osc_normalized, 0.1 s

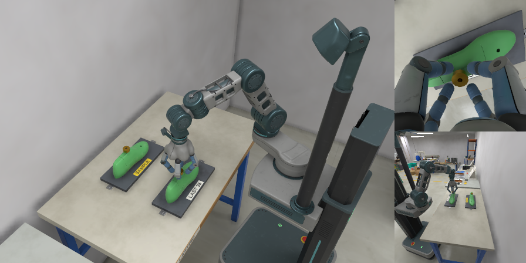R 386 336 123, 0 0 -100, -85 -53 0, 40, tips 0 -29 157, 30 0 157, 0 30 157, -30 0 157. Base. Camera -226 1066 1149, 45 -61 -66, -80 -61 2

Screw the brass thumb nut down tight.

[0.000, 0.000, 0.000, 0.004, -0.004, 0.013, 0.50, 0.000, 0.000, 0.000, 0.000, 0.000, 0.000, 0.000, 0.000, 0.000, 0.000, 0.000, 0.000, 0.000, 0.000, 0.000]
